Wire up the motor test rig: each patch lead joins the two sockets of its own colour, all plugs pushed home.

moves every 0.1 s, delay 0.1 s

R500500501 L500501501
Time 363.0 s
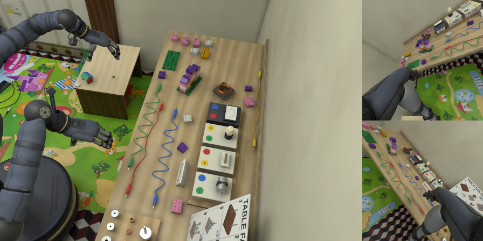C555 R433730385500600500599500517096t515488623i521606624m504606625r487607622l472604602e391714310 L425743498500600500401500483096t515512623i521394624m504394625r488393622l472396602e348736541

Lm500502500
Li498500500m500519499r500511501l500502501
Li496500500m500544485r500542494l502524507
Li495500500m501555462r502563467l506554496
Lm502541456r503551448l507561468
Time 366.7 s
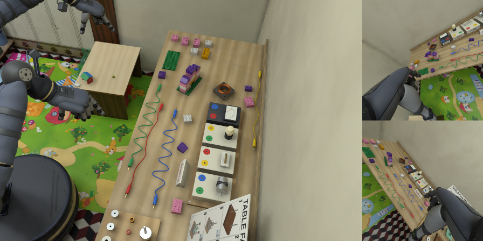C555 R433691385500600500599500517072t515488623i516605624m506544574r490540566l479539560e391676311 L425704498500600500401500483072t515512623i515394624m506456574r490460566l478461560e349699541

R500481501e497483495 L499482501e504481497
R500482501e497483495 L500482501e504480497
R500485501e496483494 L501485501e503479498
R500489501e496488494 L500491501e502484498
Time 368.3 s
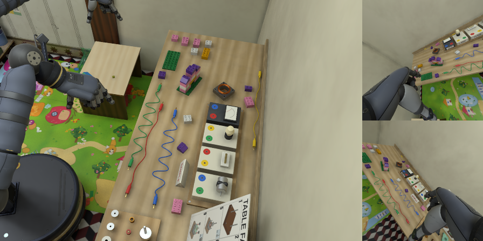C555 R447682388500600500599500517072t515488623i516605624m506544574r490540566l479539560e406667313 L440695500500600500401500483072t515512623i515394624m506456574r490460566l478461560e363688544

B562500501
B565500500
B567500499
B567500500
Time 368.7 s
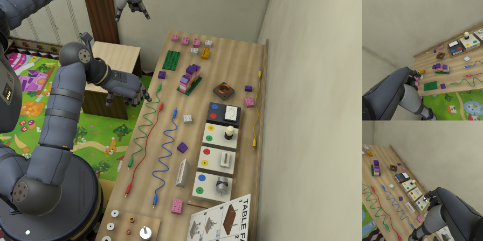C555 R475682390500600501599500517072t515488623i516605624m506544574r490540566l479539560e434666319 L467695503500600501401500483072t515512623i515394624m506456574r490460566l478461560e388689549

B564500501
L499503506 B558500501
B551500501
B542500501
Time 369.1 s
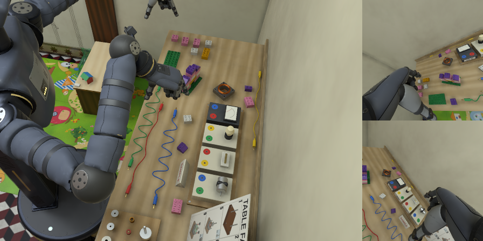C555 R501683398500600500599500517072t515488623i516605624m506544574r490540566l479539560e459666324 L493696511499600500401499483072t515512623i515394624m506456574r490460566l478461560e412689554

B532500501
B520500500
hold
B504500494
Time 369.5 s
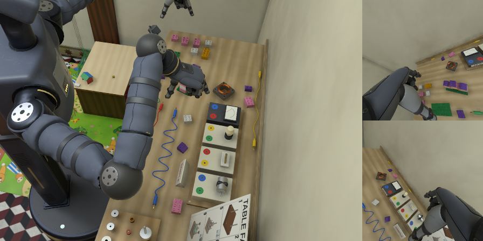C555 R510683398499600500599501517072t515488623i516605624m506544574r490540566l479539560e467666323 L502696511499600500401499483072t515512623i515394624m506456574r490460567l478461560e423688555

B507500482
B512500467
R508504504 L509506504 B517499453
B522499441
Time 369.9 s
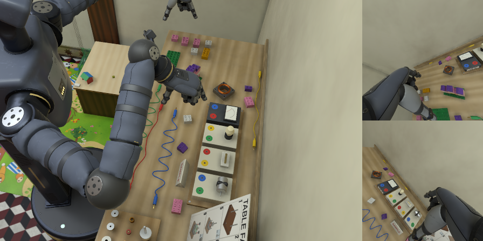C555 R510682387501600500600499508072t515488623i516605624m506544574r490540566l479539560e464666318 L512695500500600500400501491072t515512623i515394624m506456574r490460567l478461560e438689551

L504504502 B526498433
B528498428
R495499498 B529498425
B529498424
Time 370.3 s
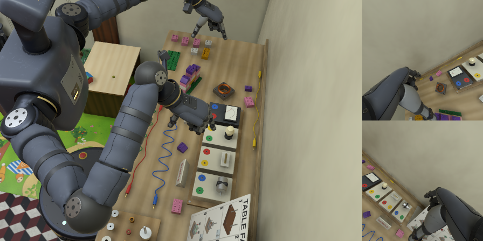C555 R512682366500600500600500490072t515488623i516605624m506544574r490540566l479539560e455666307 L535696476500600500400500509072t515512623i515394624m506456574r490460567l478461560e465689541

B528498425
B526498430
B524498438
B521499448
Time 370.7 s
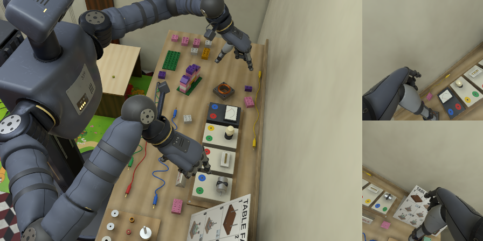C555 R506682334500600501594500467072t515488623i516605624m506544574r490540566l479539560e436666290 L554695436500600501406500533072t515512623i515394624m506456574r490460567l478461560e507689514

L501502506 B516499459
B511499471
R500499504 L499501504 B505499485
R499499503
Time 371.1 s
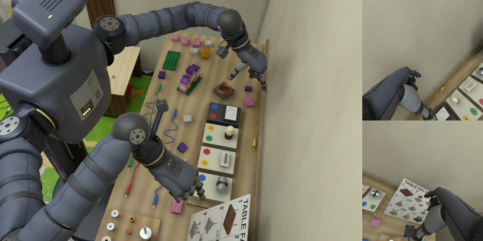C555 R504682324500600500591500459072t515488623i515605624m506544574r490540566l479539560e430666287 L561696421500600500409500541072t515512623i515394624m506456574r490460567l478461560e519689503

hold
hold
L500501502
L502502501
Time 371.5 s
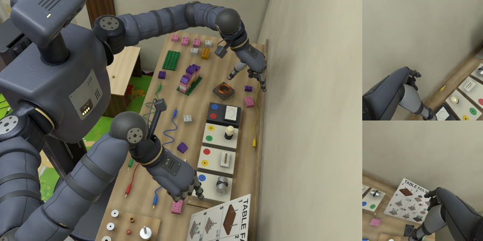C555 R503682324500600500591500459072t515488623i515605624m506544574r490540566l479539560e429666286 L559695422500600500409500541072t515512623i515394624m506456574r490460566l478461560e519689503

hold
hold
hold
hold
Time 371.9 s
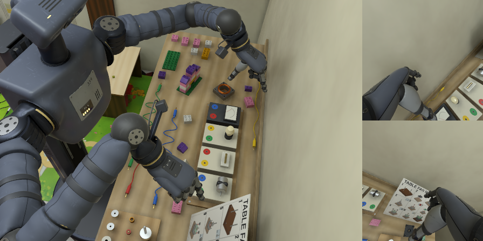C555 R503682324500600500591500459072t515488623i515605624m506544574r490540566l479539560e430666286 L560695422500600500409500541072t515512623i515394624m506456574r490460567l478461560e519689503

hold
L504510502502505499500t500495501i500504501 B500500500
L507520503503510498500t500488501i500511501
L509527504504514497500t500488501i500511501
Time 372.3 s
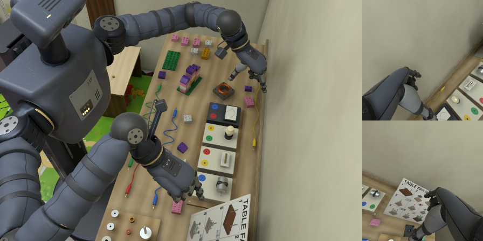C555 R503682324500600500591500459072t515488623i515605624m506544574r490540566l479539560e429666286 L561698422501600502411500545068t515509624i515397625m506456574r490460566l478461560e519689503

L511530505505516497500t500489499i500514495
L511531505505517496500t500490493i500513488
L511530504505517496500t500487485i500514483
L509528503505518495500t501489484i501510487
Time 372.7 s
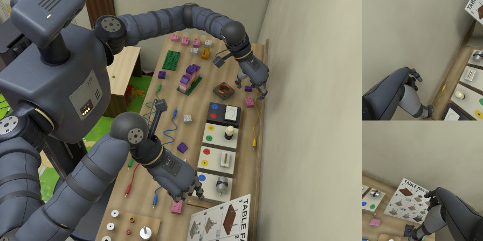C555 R503682324500600500591500459072t515488623i515605624m506544574r490540566l479539560e430666286 L566711424508599509426500567038t516490618i516419614m506456574r490460567l478461560e516695508

L509527503504518495500t501489489i501510494
L509526504503517494500t501490495i501506499
L509526504503517494500t500493497i501504498m500500499r500500498l501500499
L509526504503518494500t500498499i500503500m500500501r500500499l501500500
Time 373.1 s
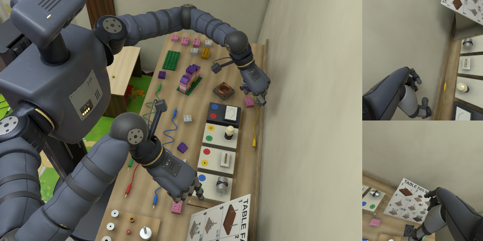C555 R503682324500600500591500459072t515488623i515605624m506544574r490540566l479539560e429666286 L570721425519597512446500584021t517478606i517429607m506456574r490460566l479461559e513698511

L509526504503518494500t500499500
L509526504503517494500i500502501m500500501r500500501
L508526503502517494500t500498500
L508525503502518493500t501489497i502511496m500500497r500500498l500500499
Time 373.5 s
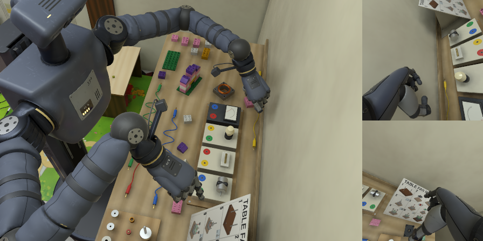C555 R503682324500600500591500459072t515488623i515605624m506544574r490540566l479539560e429666286 L574731426529595511466500594018t517477606i517431608m506456575r490460566l479461559e512700512

L508525504501518493500t500498500i500501500m500500499r500501500l500500501
L508525504501518493500t501494498i501505498m500500499r500500499l500500499
L509526504500517494500t500504501i499495502m500500502r500500501l500500501
L509526504500518494500t500503501m500500501e502505495
